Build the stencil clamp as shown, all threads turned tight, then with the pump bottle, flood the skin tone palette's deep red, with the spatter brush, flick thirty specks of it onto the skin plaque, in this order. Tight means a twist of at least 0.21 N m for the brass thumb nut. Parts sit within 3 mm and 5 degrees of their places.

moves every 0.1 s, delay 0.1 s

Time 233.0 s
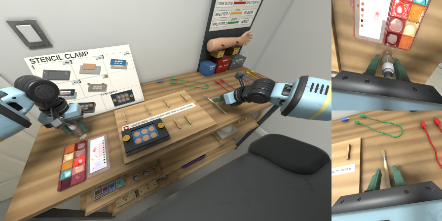C546 R569601370468571563589500545031e638546280 L407601319500600500409500458041e382552246 E476546

L500506500
L500506500
L500506500
hold
L500502500
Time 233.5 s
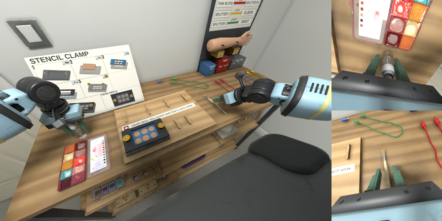C546 R569601370468571563589500545031e638546280 L407603319500600500409500458041e382552246 E476546

L500498500
L500496500
L500496500
hold
L499502500
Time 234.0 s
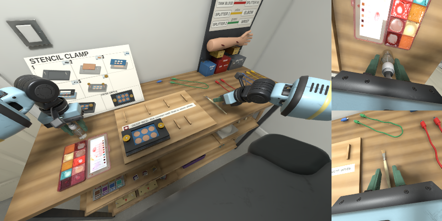C546 R569601370468571563589500545031e638546280 L407601319500600500409500458041e382552246 E476546

L500503500
L500504500
L500504500
L499505500
L500506500
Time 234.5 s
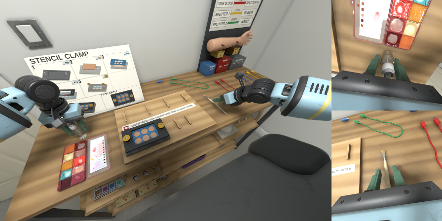C546 R569601370468571563589500545031e638546280 L407601319500600500409500458041e382552246 E476546

L500506499
L500506499
hold
L500502500
L500499500
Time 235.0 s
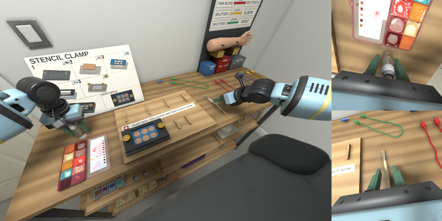C546 R569601370468571563589500545031e638546280 L407603319500600500409500458041e382553246 E476546

L500496500
L500496500
hold
L500501500
L500503500
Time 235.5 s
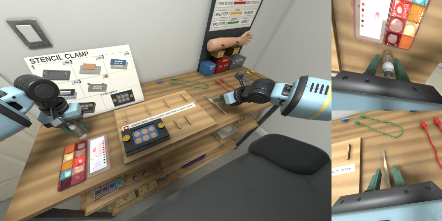C546 R569601370468571563589500545031e638546280 L407601319500600500409500458041e382552246 E476546

L500504500
L499505500
L499505500
L500505499
L500506499
